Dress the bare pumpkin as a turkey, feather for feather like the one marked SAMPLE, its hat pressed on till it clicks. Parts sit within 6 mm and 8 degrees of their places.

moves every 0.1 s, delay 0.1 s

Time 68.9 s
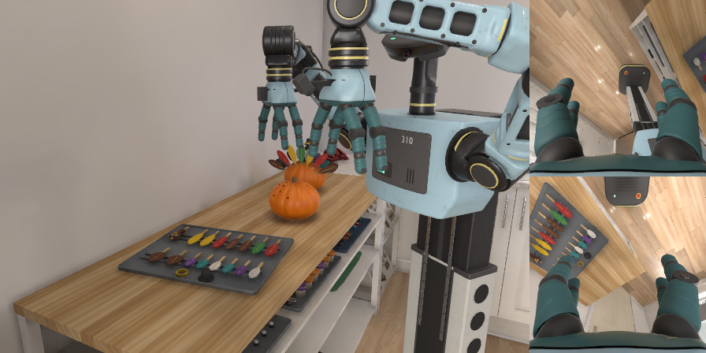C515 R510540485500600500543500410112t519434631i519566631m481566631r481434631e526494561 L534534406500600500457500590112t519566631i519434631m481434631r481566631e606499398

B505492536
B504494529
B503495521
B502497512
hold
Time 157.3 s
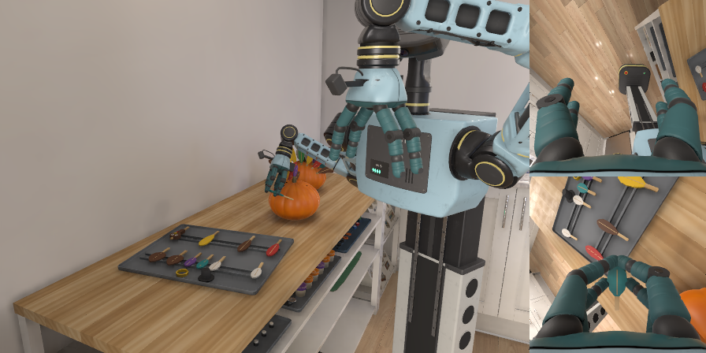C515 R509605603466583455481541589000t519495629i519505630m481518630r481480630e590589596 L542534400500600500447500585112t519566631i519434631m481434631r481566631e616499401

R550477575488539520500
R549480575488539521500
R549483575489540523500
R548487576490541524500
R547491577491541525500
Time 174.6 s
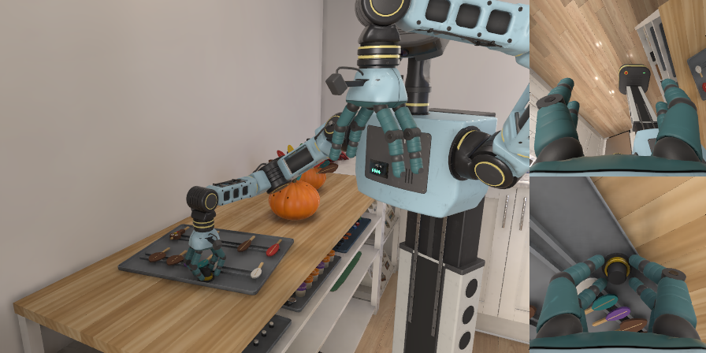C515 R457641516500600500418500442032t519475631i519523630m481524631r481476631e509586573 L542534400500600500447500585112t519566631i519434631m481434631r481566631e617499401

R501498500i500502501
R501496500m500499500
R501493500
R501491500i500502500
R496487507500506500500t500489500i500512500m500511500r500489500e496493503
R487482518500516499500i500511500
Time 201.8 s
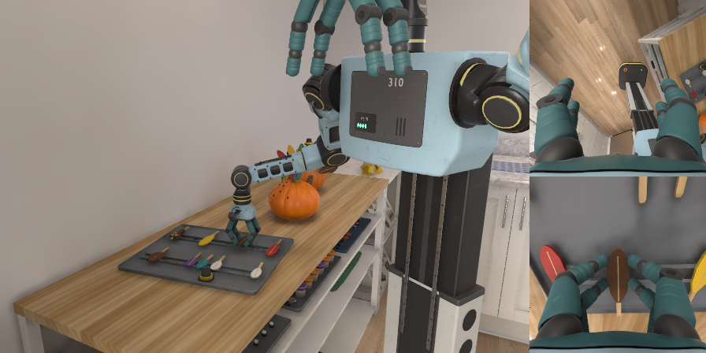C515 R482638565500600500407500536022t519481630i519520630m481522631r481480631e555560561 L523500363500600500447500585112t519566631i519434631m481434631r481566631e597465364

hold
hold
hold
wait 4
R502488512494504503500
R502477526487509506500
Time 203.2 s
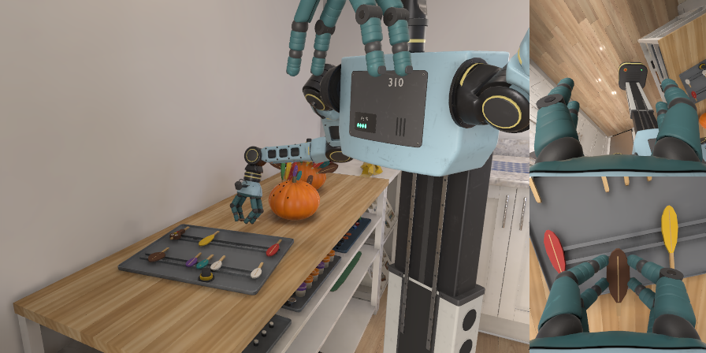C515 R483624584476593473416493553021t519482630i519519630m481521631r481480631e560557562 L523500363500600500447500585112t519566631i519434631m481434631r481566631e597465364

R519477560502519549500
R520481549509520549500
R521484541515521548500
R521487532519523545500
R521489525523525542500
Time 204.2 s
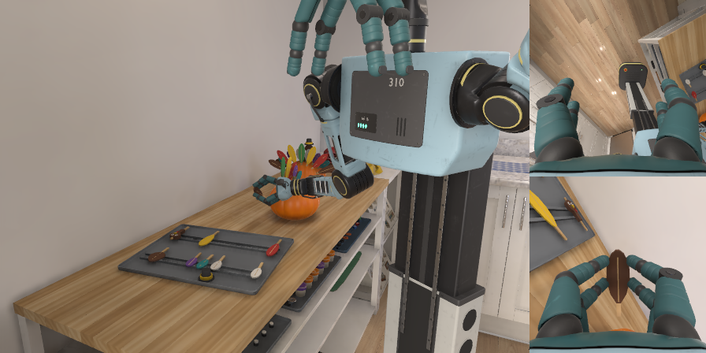C515 R494609612406514531504414551020t519482630i519518630m481521630r481480631e563575527 L523500363500600500447500585112t519566631i519434631m481434631r481566631e597465364

R508500497514516508500
R505501498508511505500
hold
Rt500511496i501479491m501476490r501523490
Rt500510497i501480492m501477491r501522491
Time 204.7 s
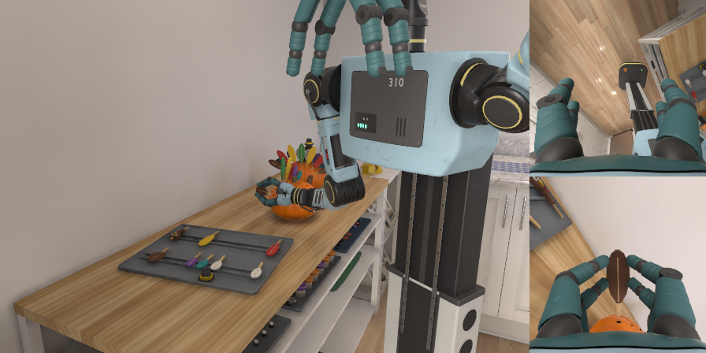C515 R497609611413499549520409536020t519482630i519518630m481521630r481480631e555579516 L523500363500600500447500585112t519566631i519434631m481434631r481566631e597465364

Ri501480492m501477491r501523491
Ri501480492m501477491
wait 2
R501500502
R502501503
R503501505
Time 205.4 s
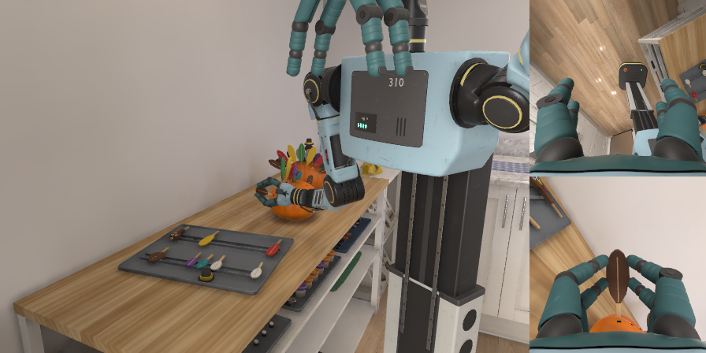C515 R497609612413499549521409535021t519481630i519518630m481521630r481479631e555579515 L523500363500600500447500585112t519566631i519434631m481434631r481566631e597465364

R504502506
R504502507501500500500
R504503507
R504503507
R504503506
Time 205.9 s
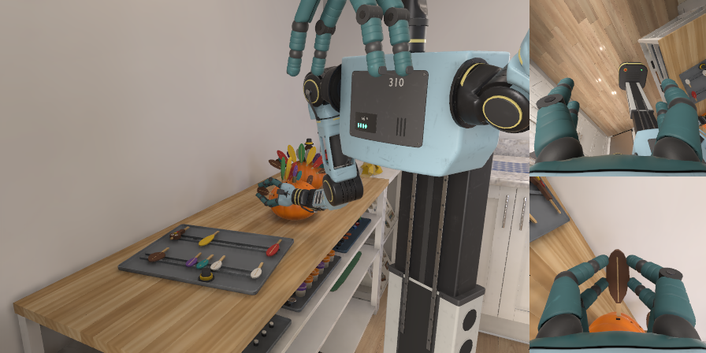C515 R498610614413499549521409535021t519481630i519518630m481521630r481479631e554579518 L523500363500600500447500585112t519566631i519434631m481434631r481566631e597465364

R504503506t499511496i501481492m501477491r501524490
R504503507
R504504507
R504503507
R504503507
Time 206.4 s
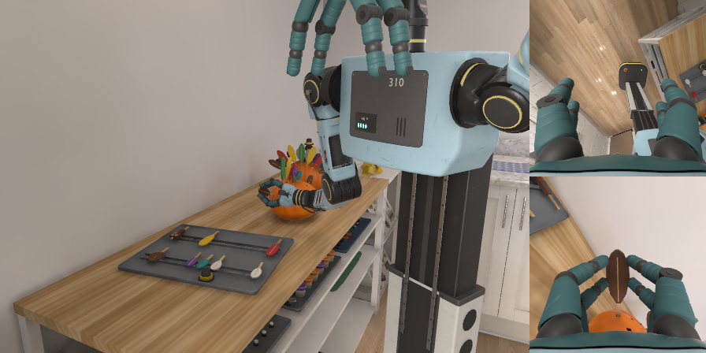C515 R499611616413499549521409535021t519481630i519519630m481521630r481479631e554579521 L523500363500600500447500585112t519566631i519434631m481434631r481566631e597465364

R504503507
R505503507
R505503507i501480491m501477490r501525489
R504503507i501481492m501477491r501524490
R504503507t499512496i501478491m501475489r501526488
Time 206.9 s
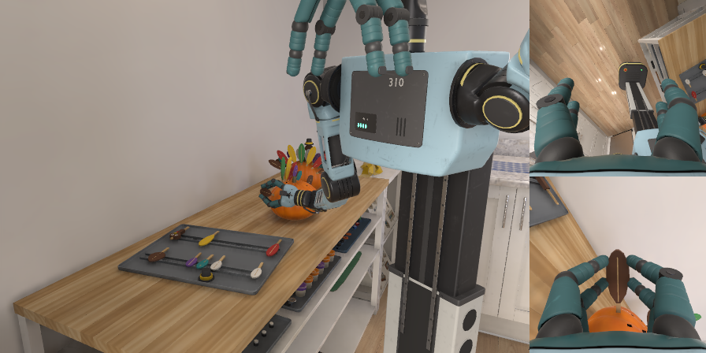C515 R501613619413499549521409535021t519481630i519518630m481521630r481479631e554578524 L523500363500600500447500585112t519566631i519434631m481434631r481566631e597465364

R504503507t499515495i501475489m501472487r501529486
R504503507i501475489m501472487r501529486
R504502505t500512496i501479491m501476490r501525489
Rt500514495i501476489m501473488r501528487
Rt500516494i501473487m501470486r501531485
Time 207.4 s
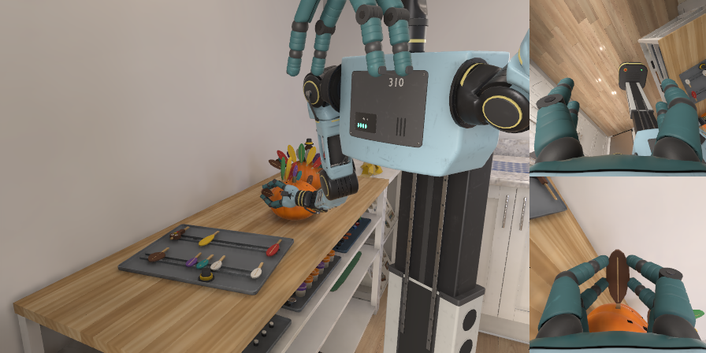C515 R502614621413499549521409535021t519482630i519518630m481521630r481479631e553578527 L523500363500600500447500585112t519566631i519434631m481434631r481566631e597465364

Rt499517493i501472486m501469484r501532483
Ri501472486m501469484r501532483
Ri501472486m501469484r501532483
Rt500514495i501476489m501473488r501528488
Rt500506498i500489496m500488496r500512496
Rt500499500i500501500m500501500r500499500
Rt500497500i500503500m500503500r500497500
Rt500497500i500503500m500503500r500497500
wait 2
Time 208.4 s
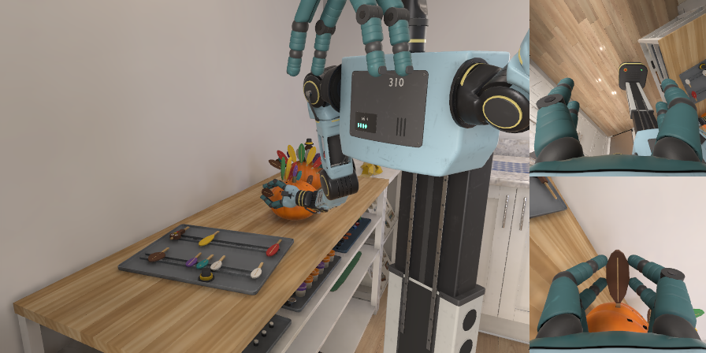C515 R502614621413499549521409535026t519479630i519521630m481524630r481476631e554578528 L523500363500600500447500585112t519566631i519434631m481434631r481566631e597465364

R502500499m500499500
R504500498
R509500496
R513499493500499500500
R516490483499493496500
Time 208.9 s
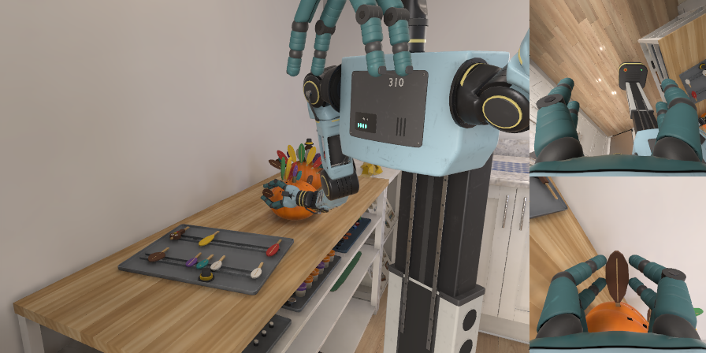C515 R503614621413499549521409535028t519478630i519522630m481524630r481475631e554578527 L523500363500600500447500585112t519566631i519434631m481434631r481566631e597465364

R516477472499485491500t500499500i500501500
R503467463496474483500t500498501i500502501m500501501
R485464459492466476500
R463473460488463469500i500502500
R447487464485465463500t500499500i500501500m500501500
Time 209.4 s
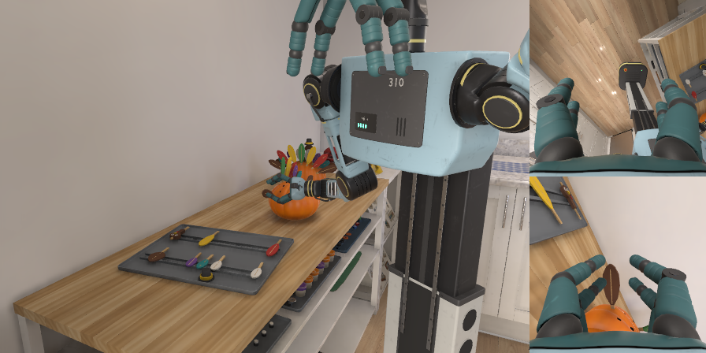C515 R505606610405513529499408540031t519476631i519524631m481524631r481475631e567575523 L523500363500600500447500585112t519566631i519434631m481434631r481566631e596465364

R434503467484470457500i500501500
R426516470485475452500
R422527469490481448500
R421535467496486445500
R424539465504492445500
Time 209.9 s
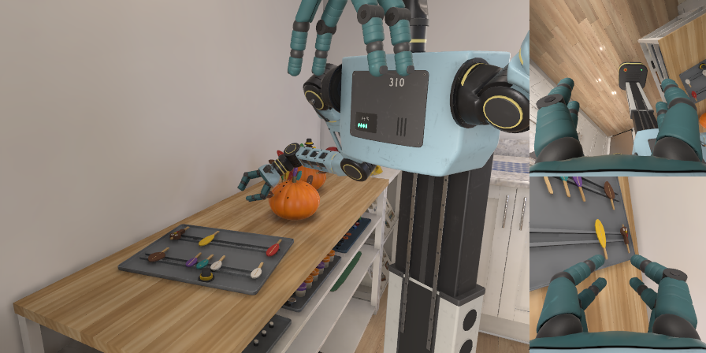C515 R481608596425564485437436544033t519475631i519525631m481525631r481475631e570566545 L523500363500600500447500585112t519566631i519434631m481434631r481566631e597465364

R429540463511496447500
R440536465516499454500
R451531468518500462500
R466525476516501473500
R478520483512500482500
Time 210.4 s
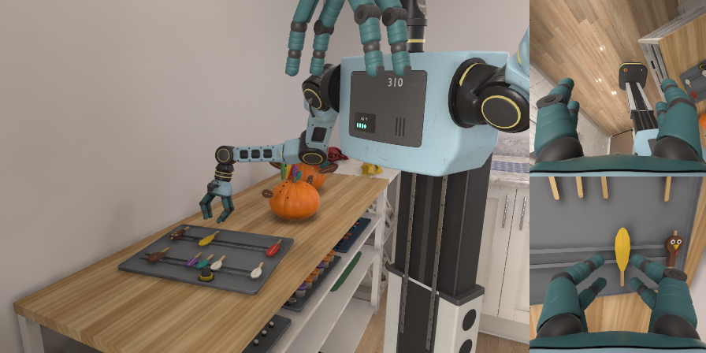C515 R455625581483598489407488535033t519475631i519525631m481525631r481475631e536559564 L522500363500600500447500585112t519566631i519434631m481434631r481566631e597465364

R489513490507500490500
R495507495
hold
hold
hold
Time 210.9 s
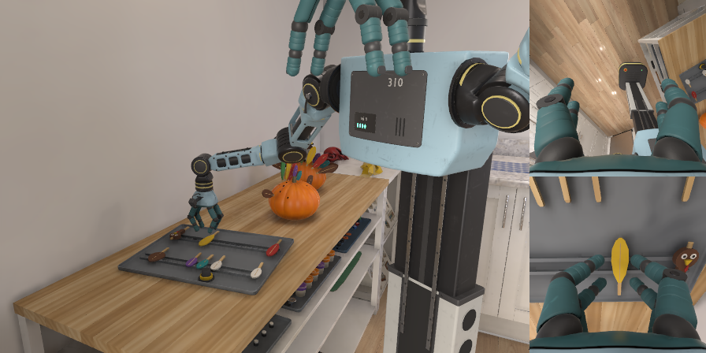C515 R449631577500600500406500534033t519475631i519525631m481525631r481475631e522557562 L523500363500600500447500585112t519566631i519434631m481434631r481566631e597465364

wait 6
R502499499
hold
hold
hold
R500507500500501499500
R499515500500502499500
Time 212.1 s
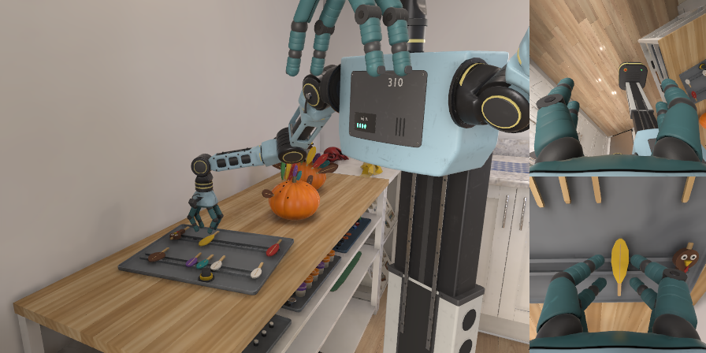C515 R449631577500600500406500534033t519475631i519525631m481525631r481475631e522557562 L523500363500600500447500585112t519566631i519434631m481434631r481566631e597465364

R498522500
R499524500500502500500
R499522500
R501519500
R501514500
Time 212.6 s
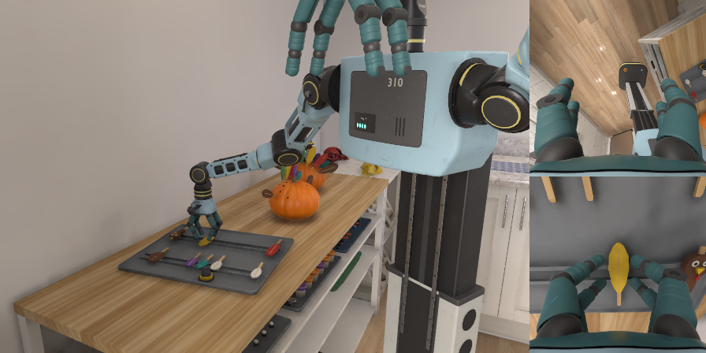C515 R448639577501600500407501537033t519475631i519525631m481525631r481475631e518559559 L522500363500600500447500585112t519566631i519434631m481434631r481566631e597465364

R501510500
hold
R501503499
hold
hold
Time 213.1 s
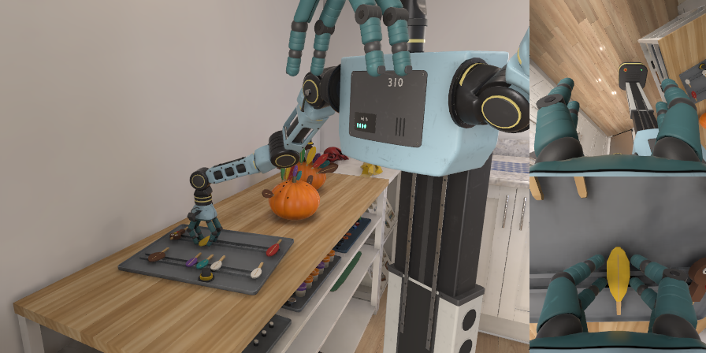C515 R448643577500600500407500537033t519475631i519525631m481525631r481475631e516559557 L523500363500600500447500585112t519566631i519434631m481434631r481566631e597465364

R502499500
Rt500505500i500495500m500495500r500505500
hold
Ri500495500m500495500r500505500
Rt499500500i500499500m500499500r500501500
Rt500508498i500488496m500487496r500513496
Rt500516494i500476490m500475490r500524490
Rt500521491i500469485m500467484r500532484
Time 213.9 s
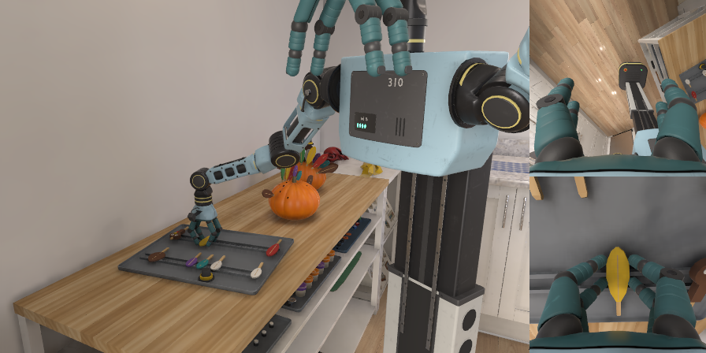C515 R448643577500600500407500537026t519479631i519521631m481522631r481478631e516560557 L523500363500600500447500585112t519566631i519434631m481434631r481566631e597465364

hold
R501498500r500532484
R501495500t499517493
R501490500
R501486500
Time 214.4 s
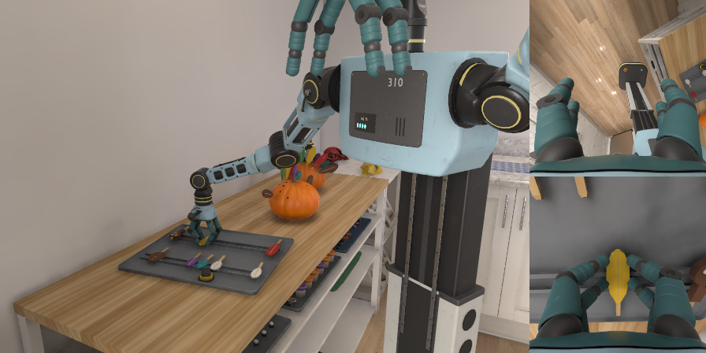C515 R448643577500600500407500537020t519482630i519519630m481521631r481480631e516560557 L523500363500600500447500585112t519566631i519434631m481434631r481566631e597465364

R502482500
R501481499
R501483499
R501489499
hold
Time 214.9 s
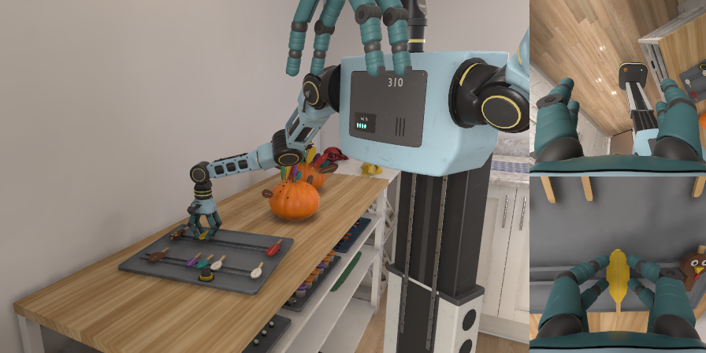C515 R448637577500600500407500537020t519482630i519519630m481521631r481480631e519559559 L523500363500600500447500585112t519566631i519434631m481434631r481566631e597465364

hold
hold
hold
R507486508497504505500
R513473517494508510500
R524460532488514518500
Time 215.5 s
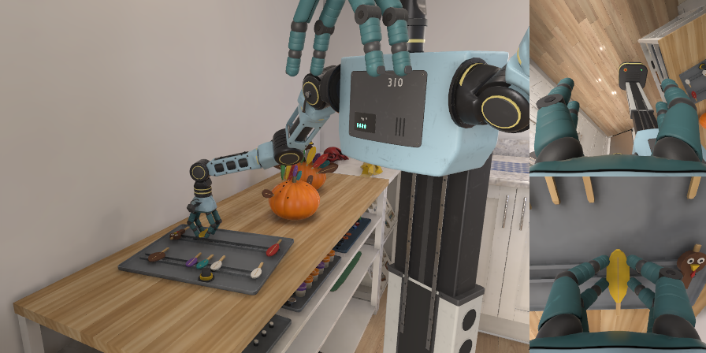C515 R448635577499600499407500537020t519482630i519519630m481521631r481480631e520558560 L522500363500600500447500585112t519566631i519434631m481434631r481566631e597465364

R534453545484519525500
R543449556483523532500
R549448562484525536500
R553448563487527539500
R557450561490529541500
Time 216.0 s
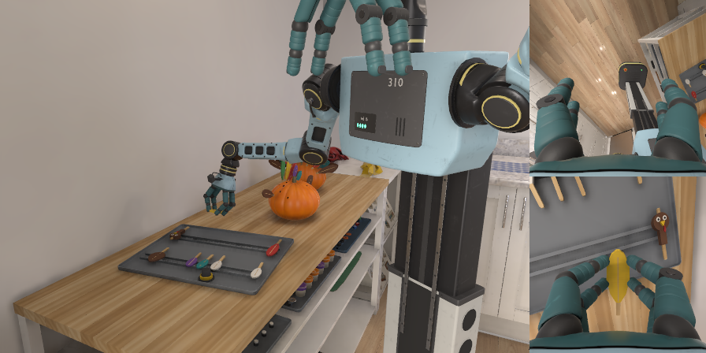C515 R459618593466593484422481560020t519482630i519519630m481521631r481480631e544560563 L523499363500600500447500585112t519566631i519434631m481434631r481566631e597465364

R560452558493531542500
R564454556495532543500
R567456553497533543500
R570459550499534542500
R570465545501535540500
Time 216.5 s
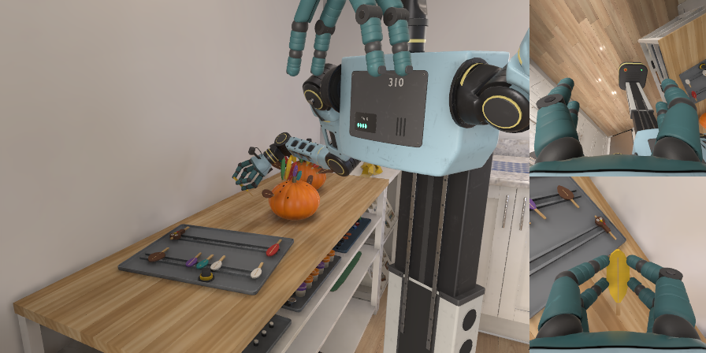C515 R479599615418558499469459586020t519482630i519519630m481521631r481480631e563566550 L523500363500600500447500585112t519566631i519434631m481434631r481566631e596465364

R569471541502535538500
R564479536502532533500
R556488531502528528500
R542498526501522522500
R528505521501516516500t500516494m500467483
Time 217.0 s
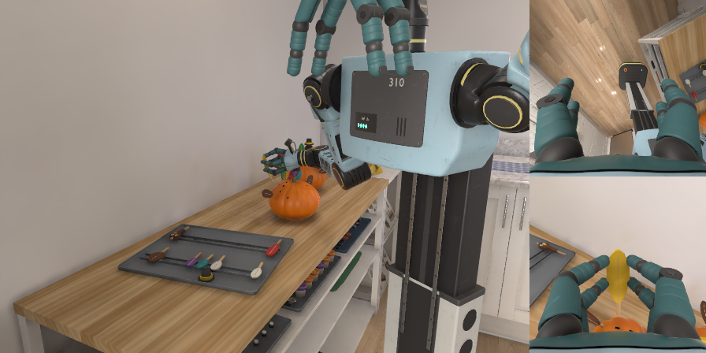C515 R504586632408514537528457586020t519482630i519519630m481521631r481480631e563573536 L523500363500600500447500585112t519566631i519434631m481434631r481566631e597465364

R515507514
R507505508
hold
R502501501500501501500
hold
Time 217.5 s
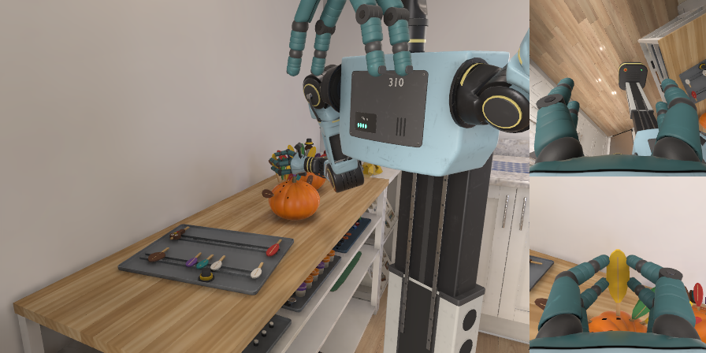C515 R511587638413501549545462581020t519482630i519518630m481521631r481479631e559574535 L523500363500600500447500585112t519566631i519434631m481434631r481566631e597465364

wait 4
R500500500
hold
hold
R501501501
R501503501
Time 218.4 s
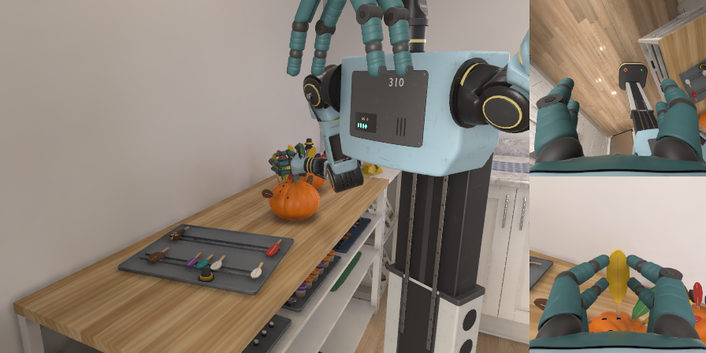C515 R511587638413501550546462580020t519482630i519518630m481521631r481479631e559574535 L523500363500600500447500585112t519566631i519434631m481434631r481566631e597465364

R502505502
R502506502
R502506503
R502507503
R502507503
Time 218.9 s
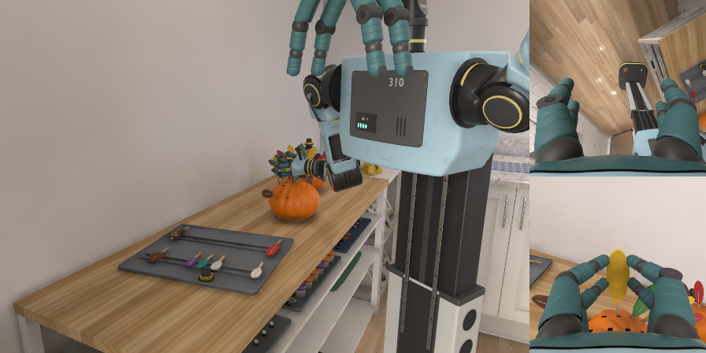C515 R511589639413501550546462580020t519482630i519518630m481521631r481479631e558574536 L523500363500600500447500585112t519566631i519434631m481434631r481566631e597465364

R502507503
R502507503
R502507502
R502507502
R502507502
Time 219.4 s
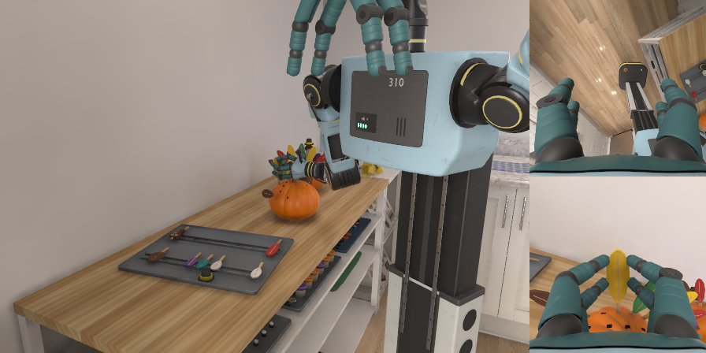C515 R512592640413501550546462580020t519482630i519518630m481521631r481479631e558574538 L523500363500600500447500585112t519566631i519434631m481434631r481566631e597465364

R502507503
R502508503
R502507503
R502507503
R502506502
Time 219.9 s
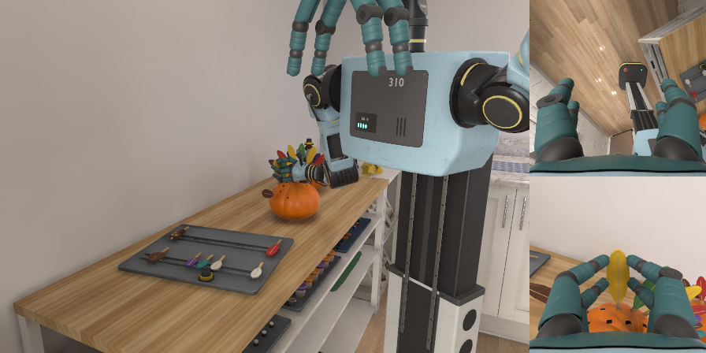C515 R512595641413501550546462580020t519482630i519518630m481521631r481479631e557573540 L523500363500600500447500585112t519566631i519434631m481434631r481566631e597465364

R502505502
hold
hold
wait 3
Rt500508498i500485495m500482494r500517494
Rt500499500i500499500m500501500r500501500
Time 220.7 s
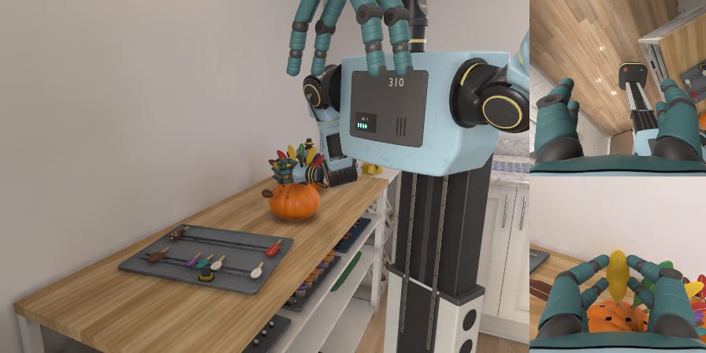C515 R513597642413501550546462580020t519482630i519518630m481521631r481479631e556573542 L523500363500600500447500585112t519566631i519434631m481434631r481566631e597465364

Rt500498500i500502500m500502500r500498500
Rt500497500i500503500m500503500r500497500
hold
hold
Rt500499500i500502500
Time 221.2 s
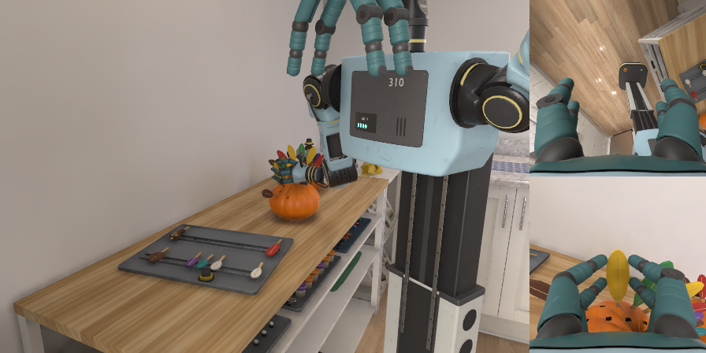C515 R513597642413501550546462580027t519479630i519522631m481524631r481476631e556573542 L523500363500600500447500585112t519566631i519434631m481434631r481566631e597465364

Rt499498500i500502500
R502500499t499497500i500502500
R504500498t499498501i500502500
R507500496r500499500
R511499494
R514501486499497495500t500499500
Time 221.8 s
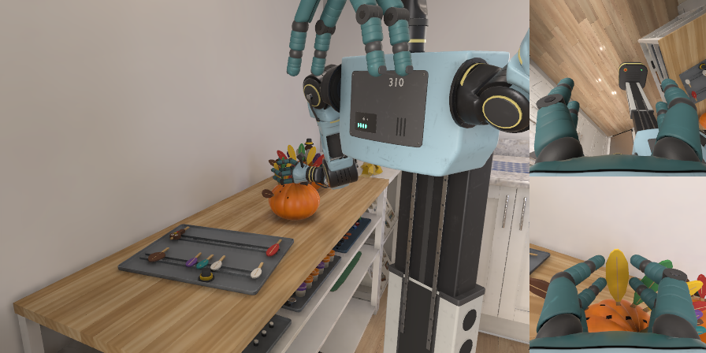C515 R514597641413501550546462580033t518476631i519525631m481525631r481475631e557573541 L523500363500600500447500585112t519566631i519434631m481434631r481566631e597465364

R516504475497491486500
R511509464495483476500
R503514455494476468500
R494518449493472463500
R487522445493470460500
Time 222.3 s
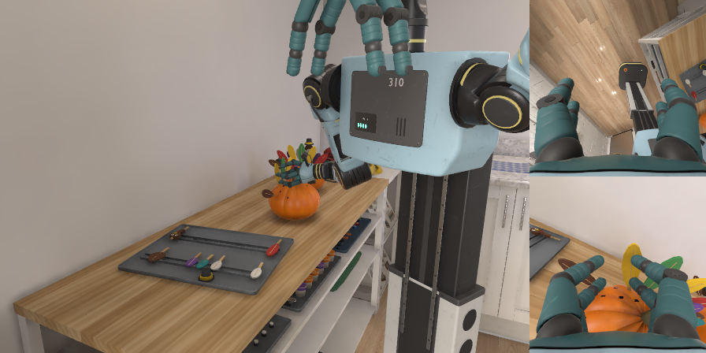C515 R518599631410521538526458587034t518475631i519525631m481525631r481475631e566572536 L523500363500600500447500585112t519566631i519434631m481434631r481566631e596465364

R484525441493469458500e528483503
R482527438494469457500
R481529433496469456500
R481529429498469456500
R482529424500469457500
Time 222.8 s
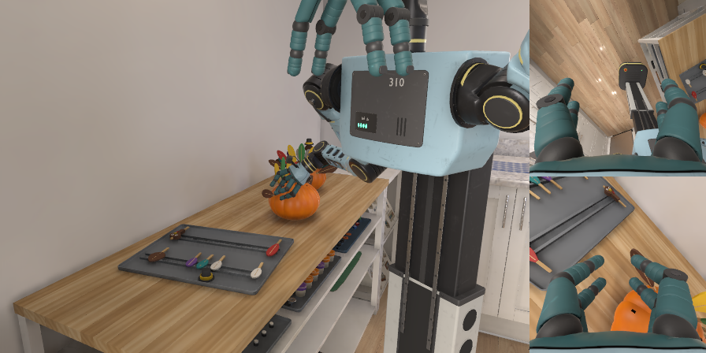C515 R512610608428569500469466589034t518475631i519525631m481525631r481475631e577565536 L523500363500600500447500585112t519566631i519434631m481434631r481566631e597465364

R483529421503469459500
R486528419508468464500
R488526420512468469500
R492523426514469475500
R495520434515471481500
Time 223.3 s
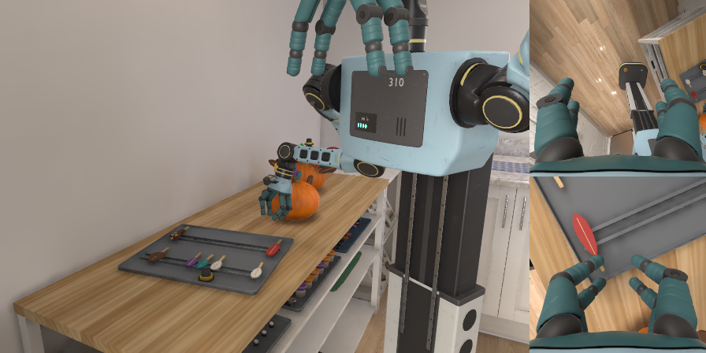C515 R506622577476596486424491565034t518475631i519525631m481525631r481475631e580563538 L523500363500600500447500585112t519566631i519434631m481434631r481566631e597465364

R498518447513475486500
R499518462510481490500
R500515477506487494500
R500510488
hold
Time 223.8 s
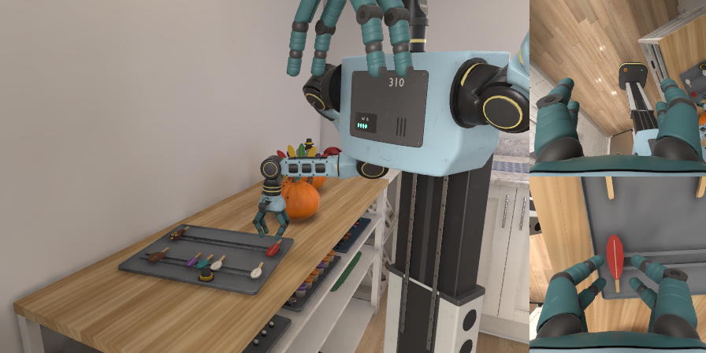C515 R506630557499600500407499537034t518475631i519525631m481525631r481475631e579564537 L523500363500600500447500585112t519566631i519434631m481434631r481566631e597465364

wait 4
R501500501
hold
hold
hold
R501508501
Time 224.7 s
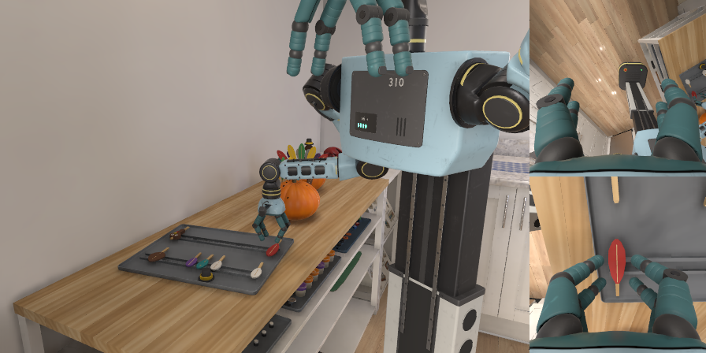C515 R505631556500600500406500534034t518475631i519525631m481525631r481475631e579564537 L523500363500600500447500585112t519566631i519434631m481434631r481566631e597465364

R502516501500500499500
R502523501
R502525500
R501523500
R501520500
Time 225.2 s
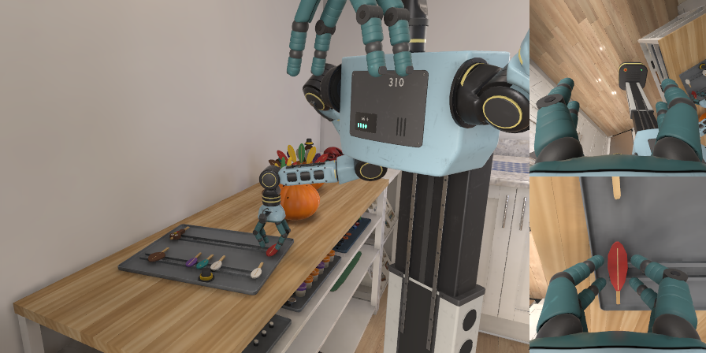C515 R506638556501600500406501534034t518475631i519525631m481525631r481475631e578565537 L523500363500600500447500585112t519566631i519434631m481434631r481566631e597465364

R501515501
R501510500
R501506500
hold
R501502501
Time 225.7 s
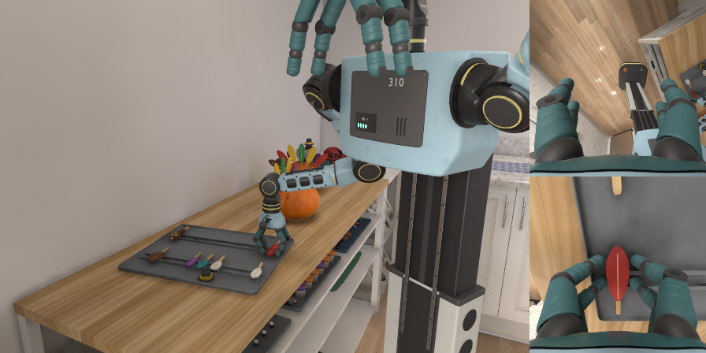C515 R506643556501600500406500534034t518475631i519525631m481525631r481475631e576566536 L523500363500600500447500585112t519566631i519434631m481434631r481566631e597465364

hold
hold
Rt500505500i500496500m500495500r500505500
hold
Rt500505500i500496500m500495500r500505500
Ri500496500m500500499r500501500
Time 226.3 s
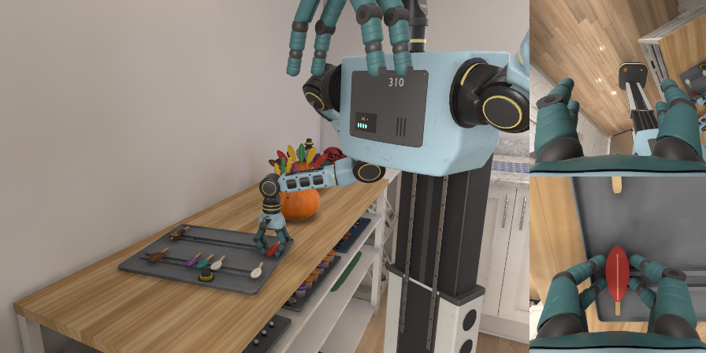C515 R506643556501600500406500534029t518478631i519523631m481522631r481477631e576566536 L523500363500600500447500585112t519566631i519434631m481434631r481566631e597465364

Rt500507498i500489497m500488496r500512496
Rt500515494i500477491m500476490r500524490
Rt500521491i500469485m500467484r500532484
R501497500
R501493500t500519492
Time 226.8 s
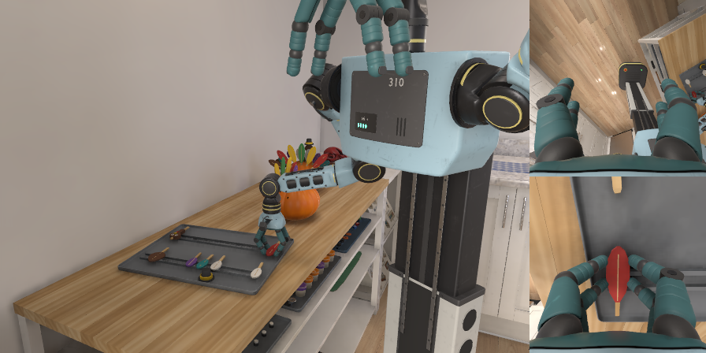C515 R506643556501600500406500534024t518481630i519521631m481520631r481480631e576566536 L523500363500600500447500585112t519566631i519434631m481434631r481566631e597465364

R501488500
R501485500
R500483500
R501483500
R501487500
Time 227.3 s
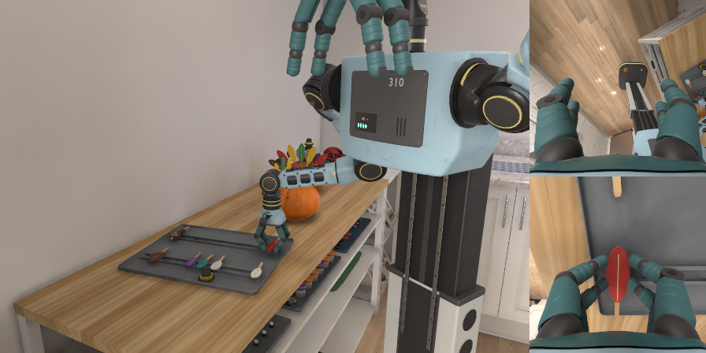C515 R506639556500600500406500534023t518481630i519521631m481520631r481480630e577565537 L523500363500600500447500585112t519566631i519434631m481434631r481566631e597465364

R501492501
hold
hold
hold
hold
R498488510498504505500
